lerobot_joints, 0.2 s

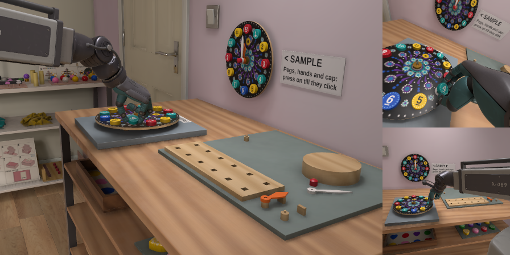R joints -23 79 20 -15 -42 51, 621 237 67, 5 28 -96, 97 -24 -3, 24, tips 15 28 121, 23 67 123, 6 65 123, -8 28 67, -16 30 58. Torso joints 705. Base. Camera 137 -738 350, 55 79 -27, 82 -57 2
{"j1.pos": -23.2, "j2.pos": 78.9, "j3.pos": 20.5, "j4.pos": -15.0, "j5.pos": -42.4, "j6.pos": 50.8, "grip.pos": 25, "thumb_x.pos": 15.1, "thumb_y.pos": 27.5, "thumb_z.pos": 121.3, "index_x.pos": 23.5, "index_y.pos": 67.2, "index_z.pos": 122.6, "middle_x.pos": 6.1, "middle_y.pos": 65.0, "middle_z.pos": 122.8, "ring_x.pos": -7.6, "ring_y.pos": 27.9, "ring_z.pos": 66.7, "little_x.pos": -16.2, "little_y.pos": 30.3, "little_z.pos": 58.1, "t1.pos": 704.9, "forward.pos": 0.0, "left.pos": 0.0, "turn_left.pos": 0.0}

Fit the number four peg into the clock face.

{"j1.pos": -25.4, "j2.pos": 80.1, "j3.pos": 31.8, "j4.pos": -20.9, "j5.pos": -48.1, "j6.pos": 52.2, "grip.pos": 9, "thumb_x.pos": 15.9, "thumb_y.pos": 39.7, "thumb_z.pos": 117.9, "index_x.pos": 23.0, "index_y.pos": 61.7, "index_z.pos": 121.7, "middle_x.pos": 5.9, "middle_y.pos": 58.5, "middle_z.pos": 120.9, "ring_x.pos": -8.6, "ring_y.pos": 27.9, "ring_z.pos": 63.7, "little_x.pos": -16.2, "little_y.pos": 31.3, "little_z.pos": 57.1, "t1.pos": 704.9, "forward.pos": 0.1, "left.pos": 0.0, "turn_left.pos": 0.0}
